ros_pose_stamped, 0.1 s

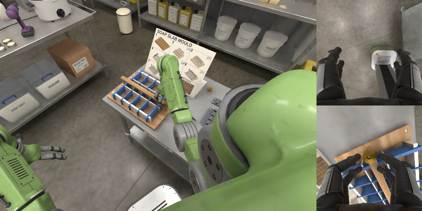R 493 -351 91, 0 0 -100, 5 100 0, 39, tips 18 -27 147, 18 28 147, -18 27 147, -18 -27 147. L 477 268 128, 0 0 -100, 0 -100 0, 126, tips 18 74 147, 18 -74 147, -18 -74 147, -18 74 147. Base. Head -33 55. Camera 94 -40 770, 48 -31 -82, -55 -84 0
right_pose: {position: {x: 0.4930, y: -0.3513, z: 0.0913}, orientation: {x: -0.027, y: -1.000, z: 0.001, w: 0.000}}
right_gripper: {position: 0.0389}
right_thumb: {thumb_x: 0.0182, thumb_y: -0.0271, thumb_z: 0.1469}
right_index: {index_x: 0.0184, index_y: 0.0278, index_z: 0.1467}
right_middle: {middle_x: -0.0184, middle_y: 0.0273, middle_z: 0.1466}
right_ring: {ring_x: -0.0184, ring_y: -0.0268, ring_z: 0.1468}
left_pose: {position: {x: 0.4772, y: 0.2679, z: 0.1279}, orientation: {x: -1.000, y: 0.000, z: 0.001, w: 0.000}}
left_gripper: {position: 0.1261}
left_thumb: {thumb_x: 0.0184, thumb_y: 0.0740, thumb_z: 0.1466}
left_index: {index_x: 0.0184, index_y: -0.0741, index_z: 0.1465}
left_middle: {middle_x: -0.0184, middle_y: -0.0741, middle_z: 0.1465}
left_ring: {ring_x: -0.0184, ring_y: 0.0741, ring_z: 0.1465}
base: {forward: 0.0000, left: 0.0000, turn_left: 0.000}
head: {pan: -0.579, tilt: 0.964}

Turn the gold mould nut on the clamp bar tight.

right_pose: {position: {x: 0.4923, y: -0.3432, z: 0.0916}, orientation: {x: 0.199, y: -0.980, z: 0.001, w: 0.000}}
right_gripper: {position: 0.0387}
right_thumb: {thumb_x: 0.0182, thumb_y: -0.0272, thumb_z: 0.1469}
right_index: {index_x: 0.0184, index_y: 0.0273, index_z: 0.1467}
right_middle: {middle_x: -0.0184, middle_y: 0.0274, middle_z: 0.1466}
right_ring: {ring_x: -0.0184, ring_y: -0.0271, ring_z: 0.1468}
left_pose: {position: {x: 0.4773, y: 0.2679, z: 0.1279}, orientation: {x: -1.000, y: 0.000, z: 0.001, w: 0.001}}
